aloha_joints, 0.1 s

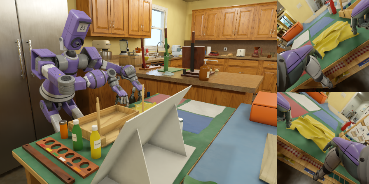R joints 105 9 -80 95 39 -93 80, 537 83 17, -6 0 -100, 100 0 -6, 61, tips 15 -7 124, 16 94 126, 7 44 74, -10 40 66. L joints 77 61 -45 116 49 -76 45, 530 263 17, -6 0 -100, -100 0 6, 62, tips 15 7 124, 15 -97 126, 6 -44 75, -10 -40 66. Torso joints 319. Base. Camera 1345 -767 424, -60 76 -26, 79 62 1
[1.347, 1.073, -0.788, 2.018, 0.857, -1.332, 0.780, 0.65, 0.015, 0.007, 0.124, 0.015, -0.097, 0.126, 0.006, -0.044, 0.075, -0.010, -0.040, 0.066, 1.837, 0.157, -1.402, 1.657, 0.684, -1.619, 1.399, 0.63, 0.015, -0.007, 0.124, 0.016, 0.094, 0.126, 0.007, 0.044, 0.074, -0.010, 0.040, 0.066, 0.319, 0.000, 0.000, 0.000]

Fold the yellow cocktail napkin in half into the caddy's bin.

[1.351, 1.088, -0.775, 2.039, 0.865, -1.336, 0.786, 0.46, 0.015, -0.007, 0.124, 0.015, -0.086, 0.125, 0.006, -0.044, 0.074, -0.010, -0.040, 0.066, 1.850, 0.161, -1.394, 1.679, 0.684, -1.634, 1.395, 0.44, 0.015, 0.008, 0.124, 0.015, 0.084, 0.125, 0.007, 0.044, 0.073, -0.010, 0.040, 0.066, 0.319, 0.000, 0.000, 0.000]
